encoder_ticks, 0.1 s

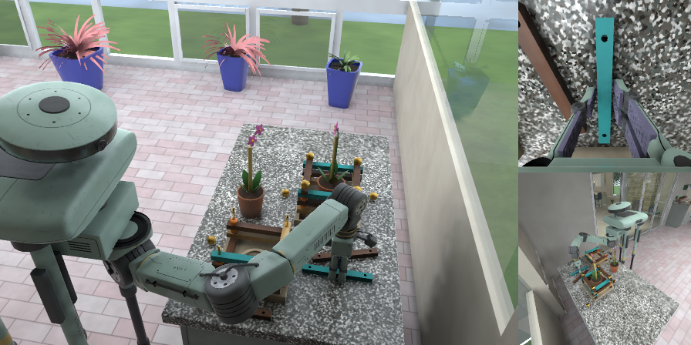R joints 33 108 -84 87 -72 97 57, 758 118 20, 0 0 -100, -3 -100 0, 27. Torso joints 609. Base. Camera 688 -748 967, -14 80 -59, 99 17 0
2424,3279,1097,3034,1228,3155,2701,27,609,0,0,2048

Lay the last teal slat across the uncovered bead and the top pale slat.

2424,3280,1098,3034,1229,3156,2701,0,609,0,0,2048
